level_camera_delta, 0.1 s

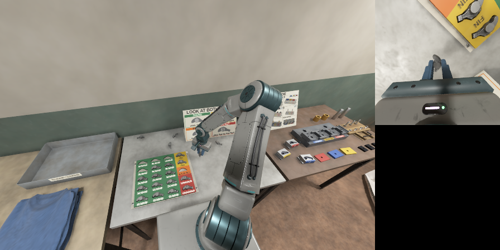R 88 731 513, 0 100 0, -85 0 53, 19. Base. Camera 787, 0 68 73, 100 0 0

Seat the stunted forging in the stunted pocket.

R470494475500519499481 B500500500
